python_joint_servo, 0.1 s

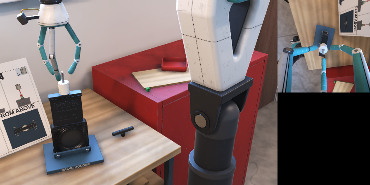R joints 86 4 -85 106 87 -95 144, 433 170 302, 0 0 -100, 74 -67 0, 45, tips 0 -29 199, 25 15 200, -25 15 199. Torso joints 496. Camera -363 602 691, 65 -61 -46, -69 -73 -1
arm.servo_j([1.500, 0.067, -1.485, 1.850, 1.524, -1.667, 2.513])
arm.gripper.move(0.045)
arm.move_thumb(0.000, -0.029, 0.199)
arm.move_index(0.025, 0.015, 0.200)
arm.move_middle(-0.025, 0.015, 0.199)
torso.move(0.496)

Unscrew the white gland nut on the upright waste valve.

arm.servo_j([1.454, 0.070, -1.532, 1.849, 1.464, -1.630, 2.510])
arm.move_thumb(0.000, -0.030, 0.199)
arm.move_index(0.024, 0.014, 0.200)
